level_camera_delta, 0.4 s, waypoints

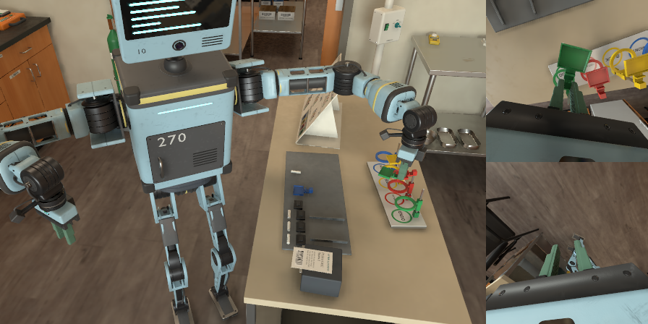R -479 787 717, -2 100 0, -85 -1 53, 29. L 509 810 995, -1 100 -1, 56 1 83, 13. Base. Camera 992, -1 60 80, 100 1 0

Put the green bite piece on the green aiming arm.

R500500500 L573496500501449498487 B500500500
